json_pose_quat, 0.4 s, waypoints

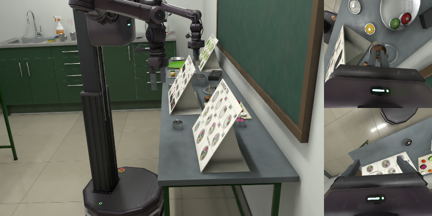R 359 -347 305, 2 -1 -100, 9 100 -1, 110. L 413 540 226, 0 0 -100, 72 69 0, 12. Base. Camera 674 -1613 684, -22 91 -35, 97 22 -4
{"right": {"position": [0.359, -0.347, 0.305], "rotation": [0.008, 0.047, 0.999, -0.004], "gripper": 0.110}, "left": {"position": [0.413, 0.540, 0.226], "rotation": [0.003, 0.394, 0.919, -0.001], "gripper": 0.012}, "base": [0.000, 0.000, 0.000]}

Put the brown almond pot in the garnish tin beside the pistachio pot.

{"right": {"position": [0.358, -0.346, 0.305], "rotation": [0.007, 0.047, 0.999, -0.003]}, "left": {"position": [0.361, 0.651, 0.123], "rotation": [-0.001, 0.504, 0.863, 0.000], "gripper": 0.007}}
